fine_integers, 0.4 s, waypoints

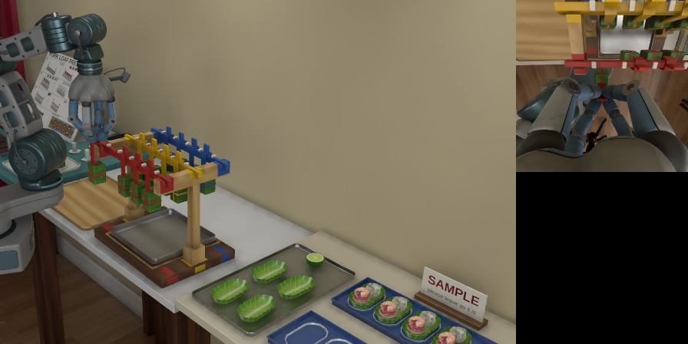R 351 -26 328, 0 0 -100, -37 -93 0, 10, tips 0 -14 156, 14 0 156, 0 15 156, -14 0 156. Base. Camera 235 -1571 879, 31 87 -39, 95 -32 3
35053,-2567,32767,-30811,5911,39,991,0,-1422,15605,1376,0,15622,0,1468,15614,-1422,0,15608,0,0,0

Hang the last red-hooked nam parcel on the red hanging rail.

36360,-3380,32759,-30825,6034,26,0,0,-815,15307,437,0,15108,0,506,15098,-443,0,15110,-2,1,2
